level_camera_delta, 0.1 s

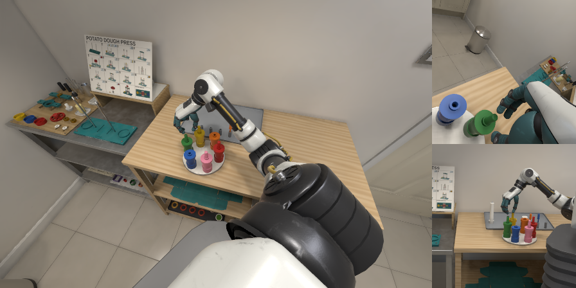R -113 484 481, 0 100 0, -99 0 -17, 28, tips 15 26 124, 24 68 125, 7 68 125, -10 40 64, -21 39 57. Base. Head -44 50. Camera 648, 1 77 64, 100 -1 0

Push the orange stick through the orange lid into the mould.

R539493523500495500500t500500500i500500500m500500500r500500502l500500501 B500500500
